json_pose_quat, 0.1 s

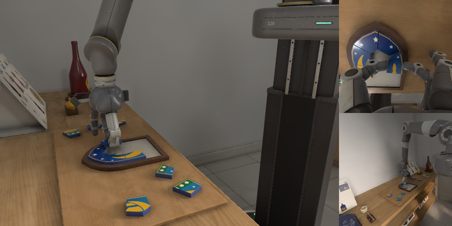R 454 -385 45, -1 -2 -100, -39 -92 3, 34, tips 0 -30 158, 30 94 176, 0 27 160, -30 94 176. Camera 904 282 387, -70 -64 -31, -68 74 -1
{"arm": {"position": [0.454, -0.385, 0.045], "rotation": [0.012, 0.979, -0.201, -0.003], "gripper": 0.034, "thumb": [0.000, -0.030, 0.158], "index": [0.030, 0.094, 0.176], "middle": [0.000, 0.027, 0.160], "ring": [-0.030, 0.094, 0.176]}}

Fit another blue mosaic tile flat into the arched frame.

{"arm": {"position": [0.453, -0.384, 0.044], "rotation": [0.018, 0.978, -0.210, 0.004], "gripper": 0.019, "thumb": [0.000, -0.024, 0.156], "middle": [0.000, 0.018, 0.156]}}
